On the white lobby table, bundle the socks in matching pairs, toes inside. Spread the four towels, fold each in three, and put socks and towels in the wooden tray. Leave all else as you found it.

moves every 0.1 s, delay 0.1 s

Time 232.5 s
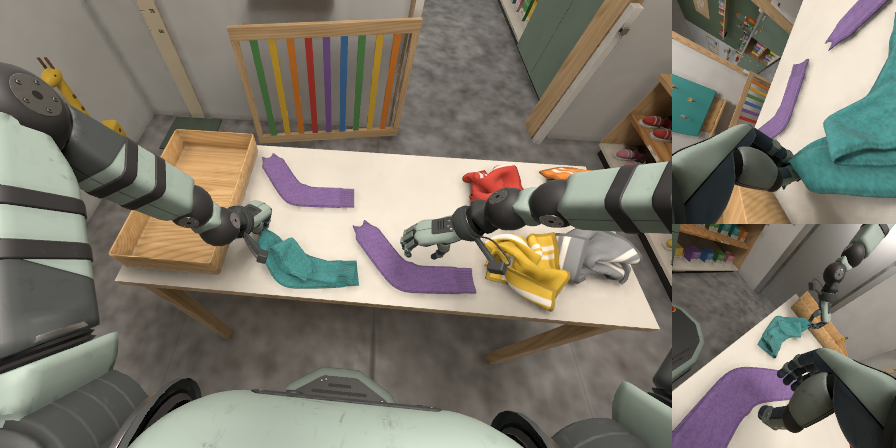C559 R546647320500600500402500518040t513513604i518565605m504566605r489566602e598545281 L454660343484598509458502409000t513470605i519457606m503459606r489461603e424546305 E505558

L504488498503501505500
L504488498503501505500
L506490496502501505500
L508492495503502505500
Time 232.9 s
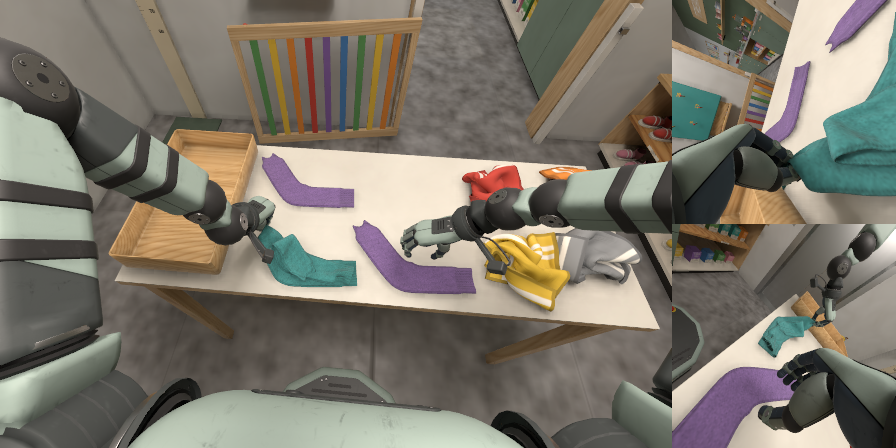C559 R546647320500600500402500518040t513513604i518565605m504566605r489566602e598545281 L456654343477596514456502410000t513470605i519457606m503459606r489461603e430542305 E505558

L509494493502502506500
L509494493502502506500e518497502
L509493493502502505500
L509494493502502505500
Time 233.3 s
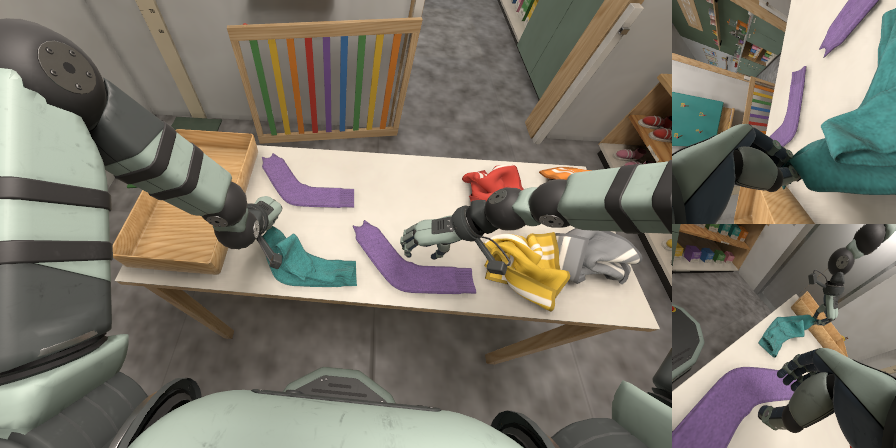C559 R546648320500600500402500518040t513513604i518565605m504566605r489566602e598545281 L459651341470594518454501411000t513470605i519457606m503459606r489461603e437539305 E505558

L509494493502502506500
L509493493502502506500
L509493493502502505500
L508494494502502505500
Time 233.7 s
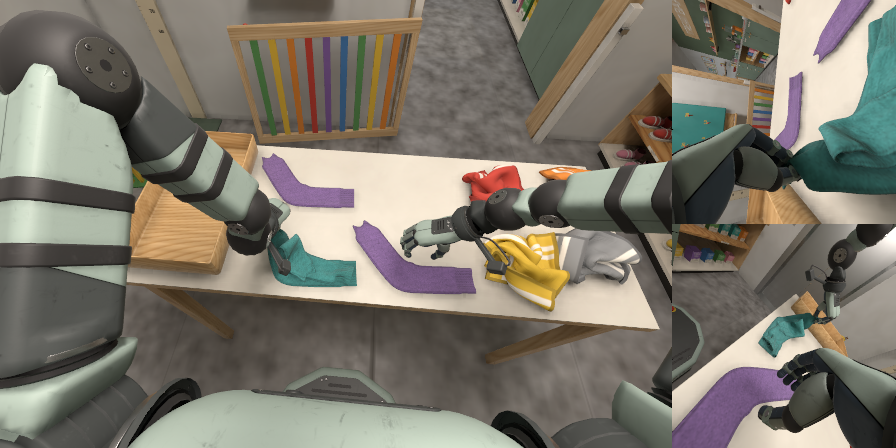C559 R546648320500600500402500518040t513513604i518565605m504566605r489566602e598545282 L463649338463590521451500413000t513470605i519457606m503459606r489461603e447538305 E505558

L505496496
L501498498501501501500
hold
hold
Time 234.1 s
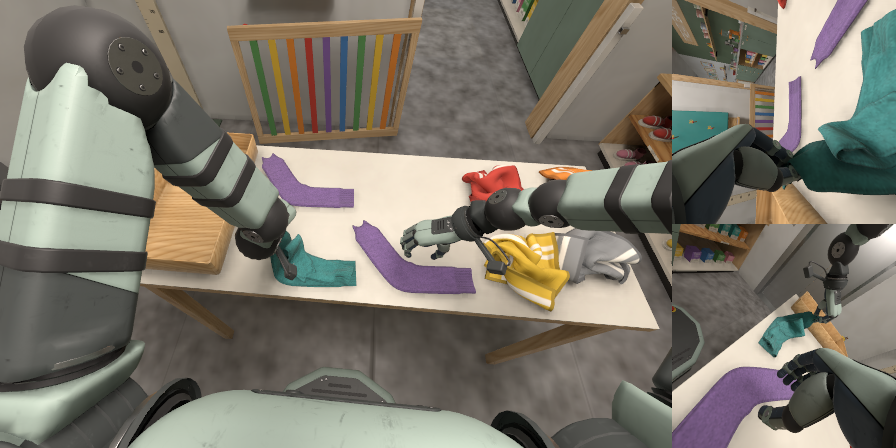C558 R546648320500600500402500518040t513513604i518565605m504566605r489566602e597545282 L465647337459588524449500414000t513470605i519457606m503459606r489461603e453537305 E505558

hold
L500500498
L502501497500500501500
L506502495501500503500
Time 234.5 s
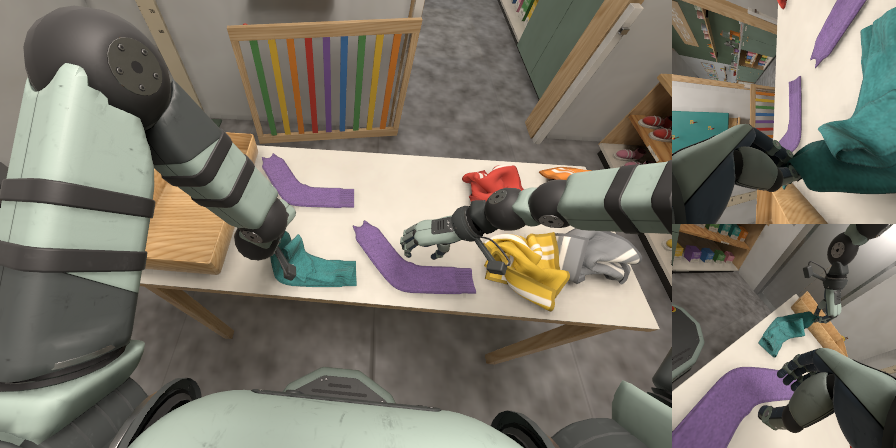C559 R546648320500600500402500518040t513513604i518565605m504566605r489566602e598545282 L465647337459588524449500414000t513470605i519457606m503459606r489461603e454537305 E505558

L509503493502501504500
L510504492502501504500
L510504492502501505500
L509504492502501505500
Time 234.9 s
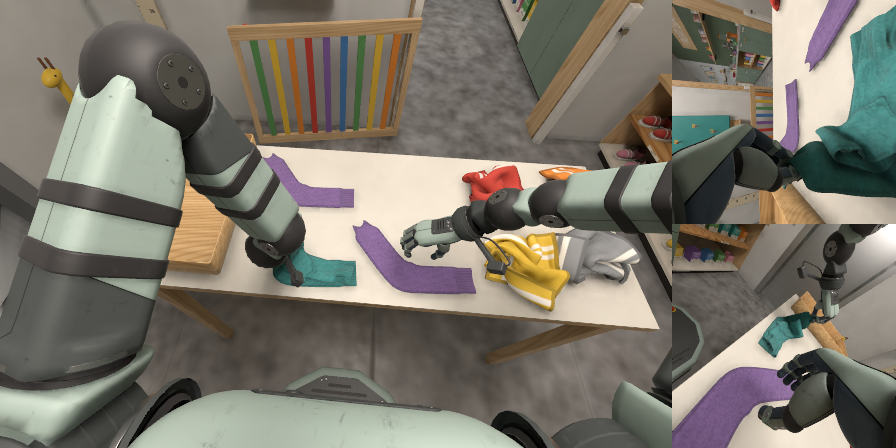C559 R546648320500600500402500518040t513513604i518565605m504566605r489566602e597545282 L469649334455585526448499415000t513470605i519457606m503459606r489461603e465541304 E505558

L509504492502501504500e522513498
L509504492502501504500e517514500
L509505493502501504500e514515501
L508506493501501504500e510515502
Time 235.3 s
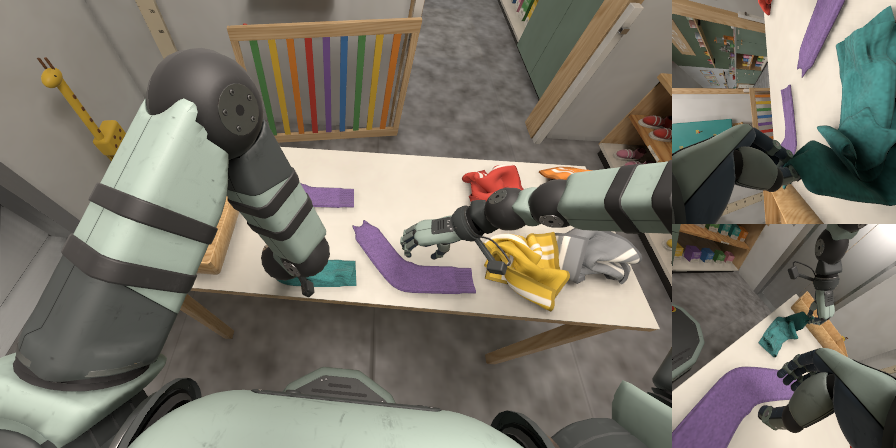C559 R546648320500600500402500518040t513513604i518565605m504566605r489566602e597545282 L472650332450582529447498415000t513470605i519457606m503459606r489461603e472545303 E505558

L507507493501501504500e509515502
L507506494501502504500e509515501
L507507494501502504500e509515501
L507507493501501503500e508516501
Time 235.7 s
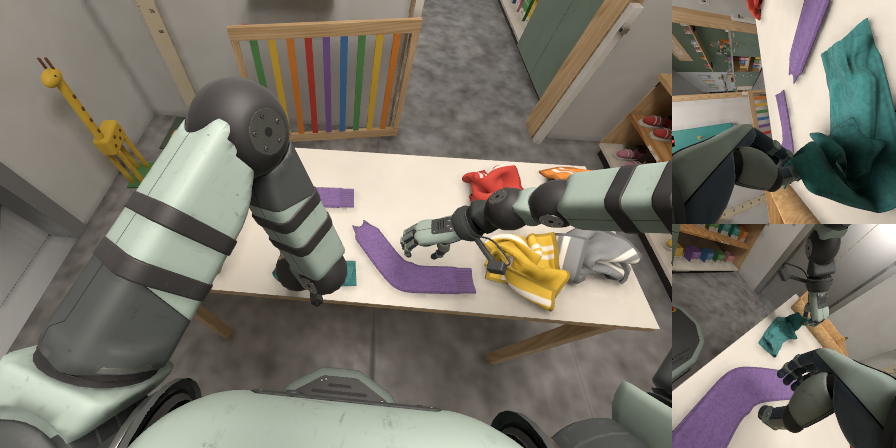C559 R546648320500600500402500518040t513513604i518565605m504566605r489566602e597545282 L476653330446578531446496416000t513470605i519457606m503459606r489461603e477551304 E505558

L507507493501501503500e507515501
L507506494501502504500e510513498
L505505495e510509497
hold
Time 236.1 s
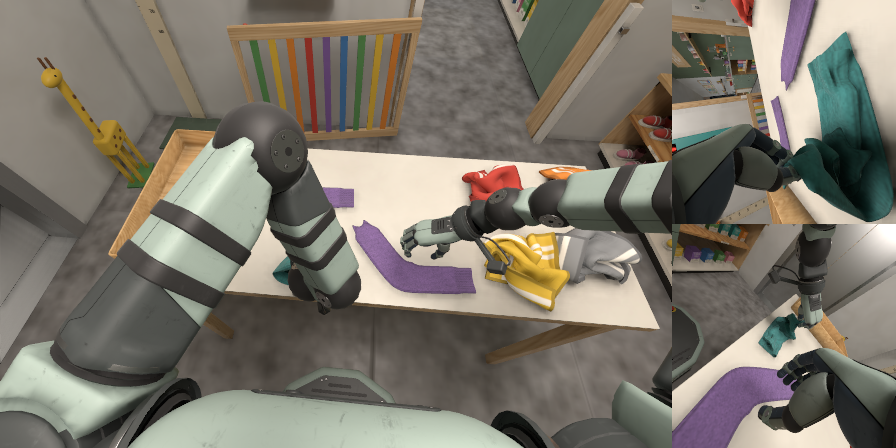C559 R546647320500600500402500518040t513513604i518565605m504566605r489566602e597545281 L479656327443575533444494417000t513470605i519457606m503459606r489461603e481557303 E505558

L499500498
hold
hold
hold
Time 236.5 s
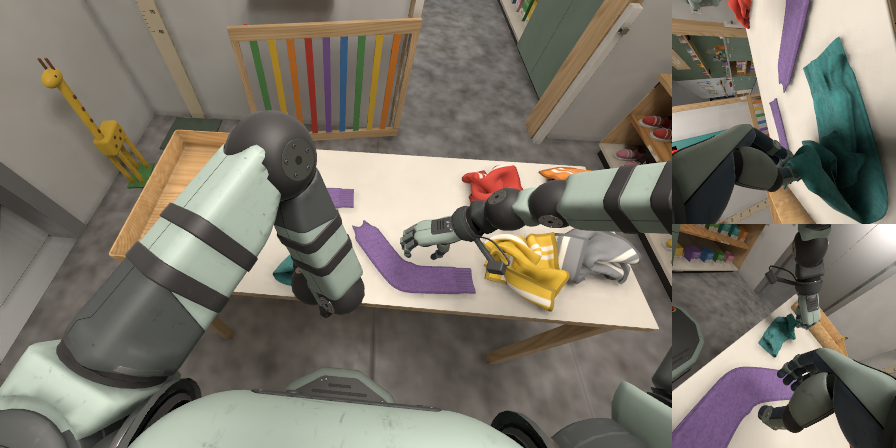C558 R546648320500600500402500518040t513513604i518565605m504566605r489566602e597545282 L480657327442574534444494418000t513470605i519457606m503459606r489461603e482558303 E505558

L502502497
L505504495
L506505494e503510500
L506506494e500511502
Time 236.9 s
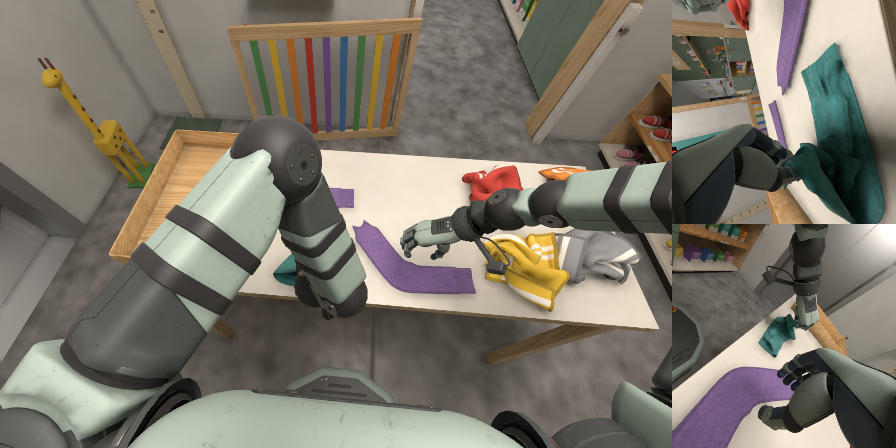C558 R546648320500600500402500518040t513513604i518565605m504566605r489566602e597545282 L482658325442574534444494418000t513470605i519457606m503459606r489461603e484560303 E505558

L506506495e500512502
R499499499 L506506495e500511502
L505506495500500499500e501510501
L504508495e502509500
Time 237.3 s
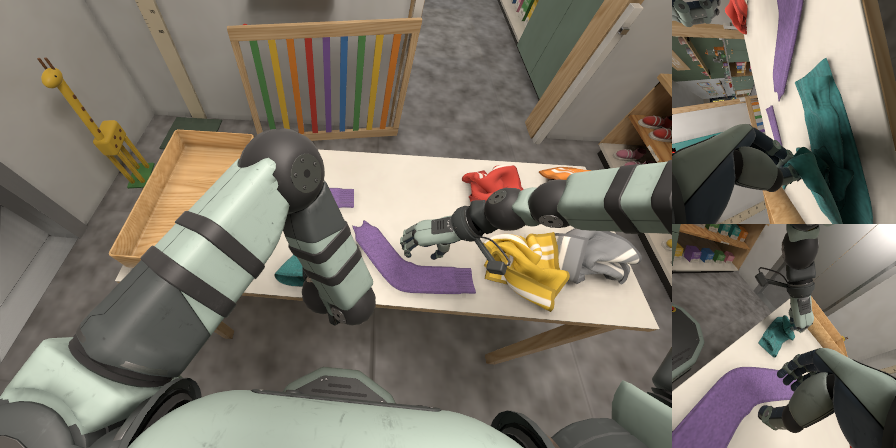C559 R546648320500600500402500518040t513513604i518565605m504566605r489566602e597545282 L484661324442574534444494417000t513470605i519457606m503459606r489461603e484564303 E505558

L504508496499500498500
L504508496
L502505497499500498500
hold
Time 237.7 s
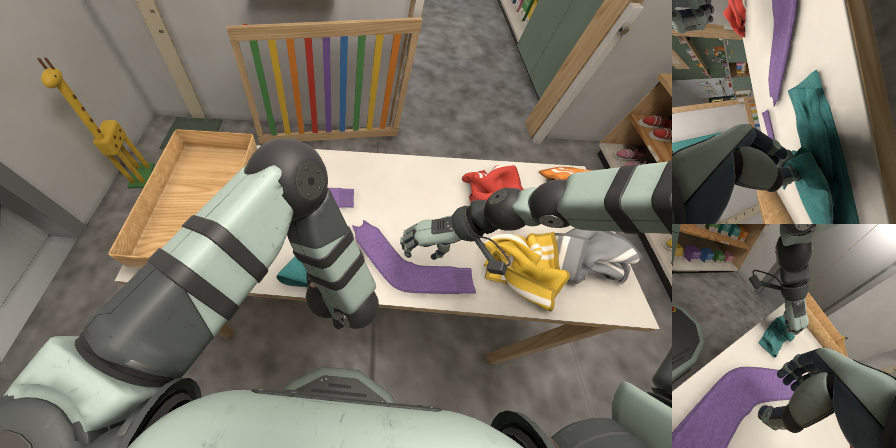C558 R546648320500600500402500518040t513513604i518565605m504566605r489566602e597545282 L486664322444576532444494417000t513470605i519457606m503459606r489461603e485567303 E505558

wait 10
Lt504468484i496520490m501511494
Lt502482492i498507496m500500497r500493501
Lt500504498i499489500m500486499r499481501
Lt500517499i500479499m499479500r499475500
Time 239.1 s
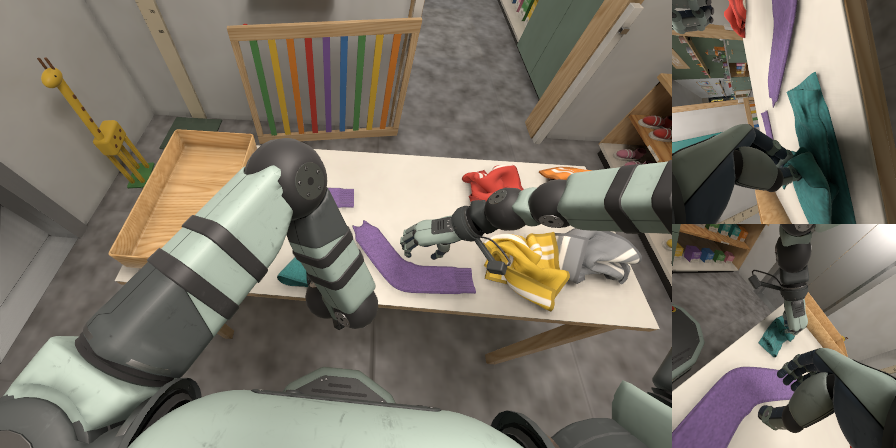C558 R546648320500600500402500518040t513513604i518565605m504566605r489566602e597545282 L486664322445577532444494418000t513470605i519456606m504458606r489460603e485567303 E505558

Lt500521500i499479499m500479499r501482500
Lt500516500r502493499
Lt500506500i499494500m500494499r501495499
Li500499500
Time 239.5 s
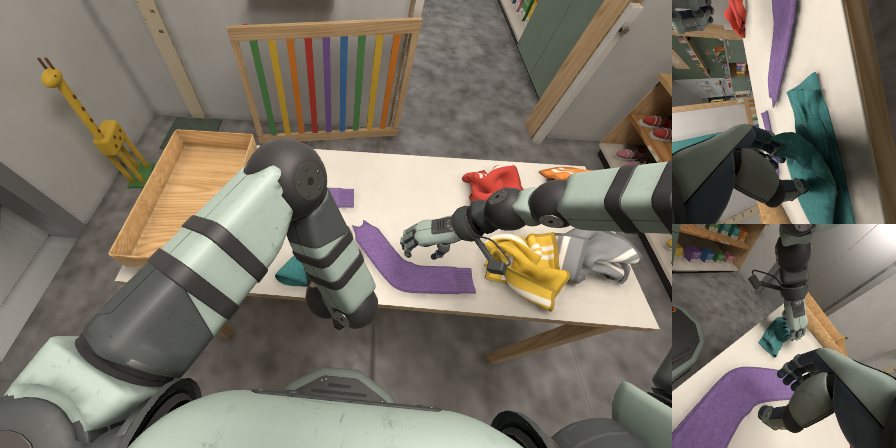C558 R546648320500600500402500518040t513513604i518565605m504566605r489566602e597545282 L486664322445577532444494418038t513486604i518435605m503436605r489438603e485567303 E505558

hold
hold
hold
hold
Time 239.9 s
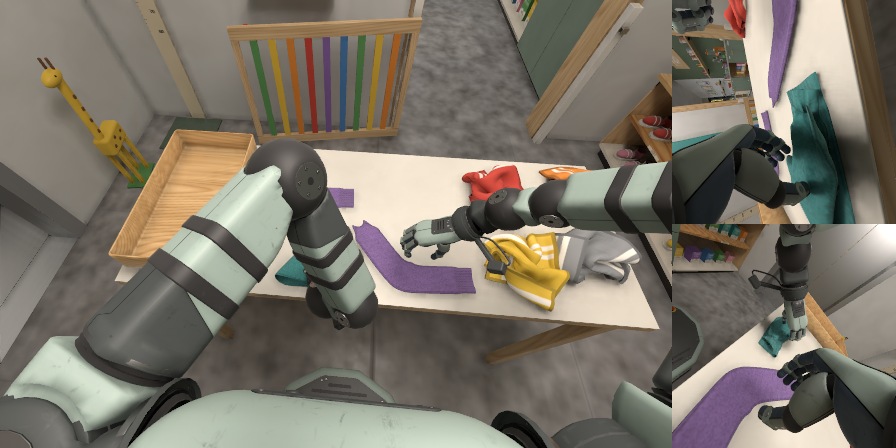C558 R546648320500600500402500518040t513513604i518565605m504566605r489566602e597545282 L486664322445577532444494418041t513487604i518434605m503434605r489434602e485567303 E505558

hold
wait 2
L500494498500500499500
L501489497499500497500
L501487497498500497500
